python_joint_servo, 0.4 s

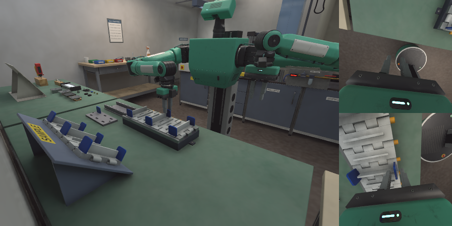R joints 79 19 -83 99 -100 95 -11, 542 0 91, 0 0 -100, -100 0 0, 26. L joints 94 80 -80 128 -81 100 50, 417 379 210, 0 -1 -100, 1 -100 1, 26. Torso joints 601. Base. Camera 1155 556 409, -69 -61 -38, -66 75 0
right.servo_j([1.383, 0.329, -1.446, 1.728, -1.738, 1.658, -0.195])
right.gripper.move(0.026)
left.servo_j([1.635, 1.393, -1.393, 2.234, -1.412, 1.747, 0.867])
left.gripper.move(0.026)
torso.move(0.601)
base.move(0.000, 0.000, 0.000)

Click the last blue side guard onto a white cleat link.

right.servo_j([1.424, 0.369, -1.411, 1.742, -1.690, 1.696, -0.221])
left.servo_j([1.635, 1.392, -1.393, 2.235, -1.412, 1.747, 0.870])
